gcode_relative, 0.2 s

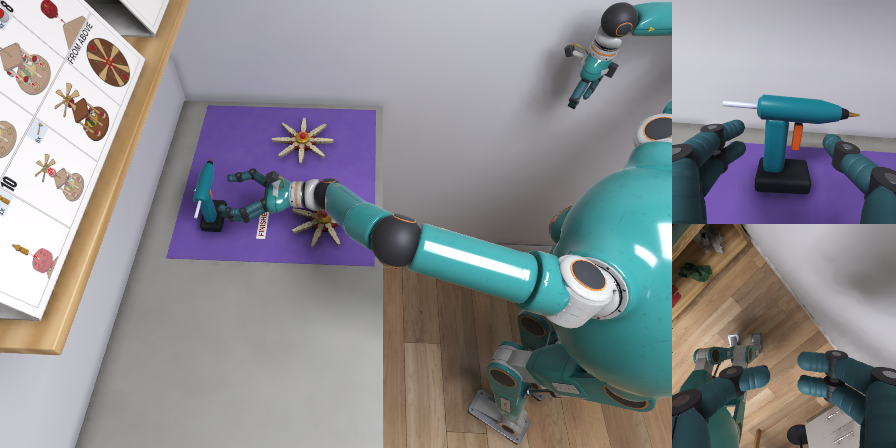R 303 -355 144, 2 0 -100, -2 -100 0, 23, tips 0 -20 129, 12 19 131, -12 19 131. L 805 407 115, 82 56 -9, 57 -82 4, 75, tips 0 47 146, 12 -46 146, -12 -45 147. Base. Camera 139 825 1067, 36 -44 -82, -78 -63 -1

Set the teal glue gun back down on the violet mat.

T1 G91 G1 X0.0 Y0.0 Z0.0 A0.0 B0.0 C0.0 S22.8
T2 G91 G1 X-24.8 Y-16.9 Z41.3 A0.0 B0.0 C0.0 S75.6
